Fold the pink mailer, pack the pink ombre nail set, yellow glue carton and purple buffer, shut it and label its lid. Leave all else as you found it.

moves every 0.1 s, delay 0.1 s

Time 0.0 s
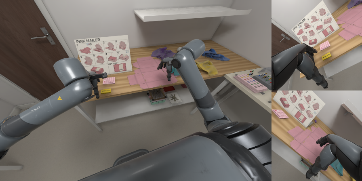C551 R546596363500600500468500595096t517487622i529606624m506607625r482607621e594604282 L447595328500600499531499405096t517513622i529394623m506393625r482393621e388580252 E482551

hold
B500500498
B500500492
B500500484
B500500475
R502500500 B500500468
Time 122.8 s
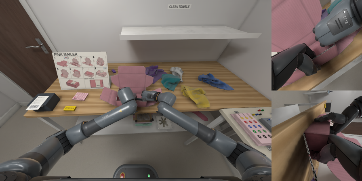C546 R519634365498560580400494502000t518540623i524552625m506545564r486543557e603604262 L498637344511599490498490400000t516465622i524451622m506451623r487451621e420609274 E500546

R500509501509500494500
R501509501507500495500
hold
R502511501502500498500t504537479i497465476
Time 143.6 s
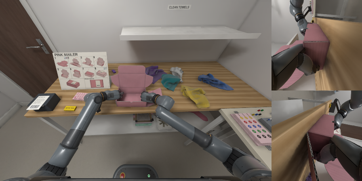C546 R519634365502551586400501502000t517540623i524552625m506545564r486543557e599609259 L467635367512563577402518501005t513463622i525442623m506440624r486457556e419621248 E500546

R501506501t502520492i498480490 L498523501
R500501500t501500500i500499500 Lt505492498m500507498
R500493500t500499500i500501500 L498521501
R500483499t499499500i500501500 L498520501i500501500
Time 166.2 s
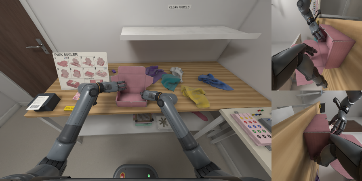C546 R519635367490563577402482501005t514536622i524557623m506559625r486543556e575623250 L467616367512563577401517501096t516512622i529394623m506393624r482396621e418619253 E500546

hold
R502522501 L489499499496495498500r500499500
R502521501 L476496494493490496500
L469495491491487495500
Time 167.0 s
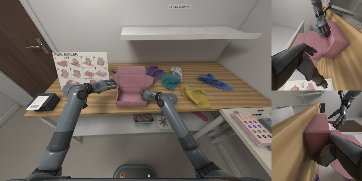C546 R519635366490563577402482501005t514536622i524557623m506559625r486543556e575623250 L449612359501574567407525472096t516513622i529394623m506393624r482393621e416620246 E500546

R502517501 L467494491489485495500
L470495493489485494500
R502516501 L472498495490485494500
R502515501 L475500498490485495500
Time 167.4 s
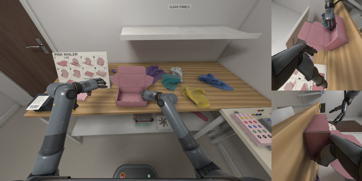C546 R519635366490563577402482501005t514536622i524557623m506559625r486543556e575623250 L435609354494584554419527449096t516513622i529394623m506393624r482393621e415620243 E500546

L478502500490485495500
R502514501 L480504502490485495500e504500507
L483506504490485495500
R502513501 L486508506490486495500
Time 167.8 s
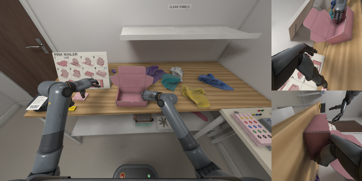C546 R519635366490563577402482501005t514536622i524557623m506559625r486543557e575623249 L425610352490591539435524428096t516513622i529394623m506393624r482393621e415620245 E500546

R502512501 L488510507490486495500
L489511509490485495500
R502511501 L489511509490485495500
R502510501 L488510510490485495500
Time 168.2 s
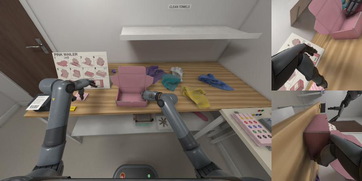C546 R519635366490563577402482501005t514536622i524557623m506559625r486543557e575623249 L420614354491597523454517413096t516513622i529394623m506393624r482393621e417619249 E500546

L486510510490485495500
R501509501 L482510512491485495500
L476508514491486495500
R502508501 L465504517492488495500
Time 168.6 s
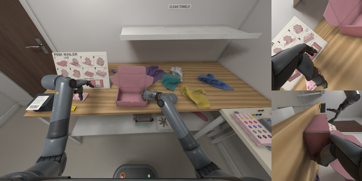C546 R519635366490563577402483501005t514537622i524557623m506559625r486543557e575623249 L412618358496600508476506403096t516513622i529394623m506393624r482393621e417617256 E500546

R502507501 L457500520494491497500
L459498519497495499500
R501506501 L467497515499498499500
L482498508
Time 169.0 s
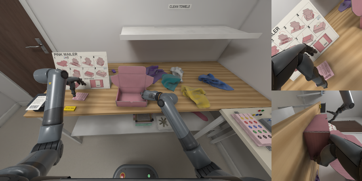C546 R519635366490563577401483501005t514537622i524557623m506559625r486543557e575623249 L395618365500600500487500401096t516513622i529394623m506393624r482393621e412611265 E500546

L494499504
hold
hold
hold
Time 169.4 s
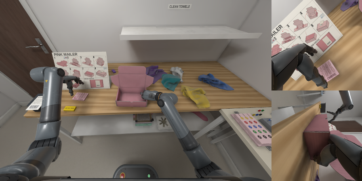C546 R519635366490563577401483501005t514537622i524558623m506559625r486543557e575623249 L392617366500600500488500401096t516513622i529394623m506393624r482393621e410608267 E500546

hold
L500500500
L500499498
hold
hold
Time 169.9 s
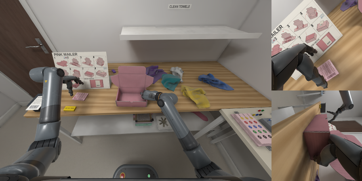C546 R519635366490563577401483501005t514536622i524557623m506559625r486543557e575623249 L392617365500600500488500401096t516513622i529394623m506393624r482393621e410609267 E500546

hold
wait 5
L499514501500499500500
L497527502
Rt503508498 L497532502500499500500
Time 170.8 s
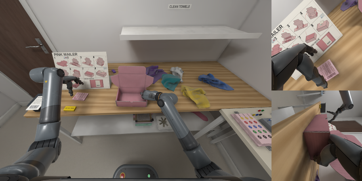C546 R519635366490563577401483501005t514537622i524558623m506559625r486543557e575623249 L392619365500600500488500401096t516513622i529394623m506393624r482393621e410609266 E500546

L498530501500498500500
L499526501
L500523501
L501522501
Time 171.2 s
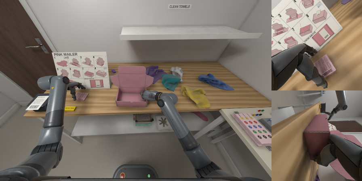C546 R519635366490563577401483501005t514536622i524557623m506559625r486543557e575623249 L391631366501600500490500401096t516513622i529394623m506393624r482393621e412612263 E500546

L501520500
L500511501
L500504501
hold
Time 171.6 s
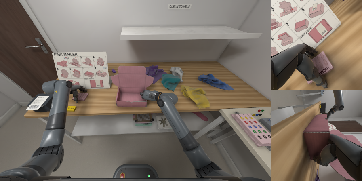C546 R519635366490563577401483501005t514536622i524558623m506559625r486543557e575623249 L391638366501600501490501401096t516513622i529394623m506393624r482393621e413613261 E500546

hold
Lm500499501
hold
Lt500490502i500503501m500504501r500504500
L500504501498500500500t500489502i500504501m500505500r500505500
Lt500490501i500504501r500505500
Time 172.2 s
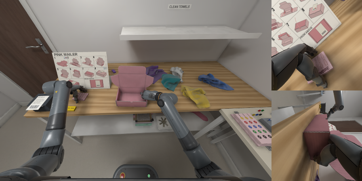C546 R519635366490563577401483501005t514536622i524558623m506559625r486543557e575623249 L391638366500600501490501401096t516511622i529395624m506394625r482394621e413614261 E500546

Lt500494500i499506500m500505500r500505500
Lt500495500i499506500m500506500r500505500
Lt500494500m500507501r500505500
Lt500493500i500505500m500507501r500505500
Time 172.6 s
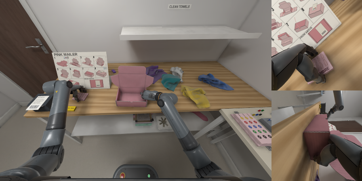C546 R519635366490563577401483501005t514536622i524558623m506559625r486543557e575623249 L391638366500600501490501401085t516501623i528403625m506396624r483401621e413613261 E500546

Lt500492500i499505500m500507501r500505500
Lt500491500i500505500r500505500
Lt500496500i500501500r500505500
L499504500m500506500r500505500
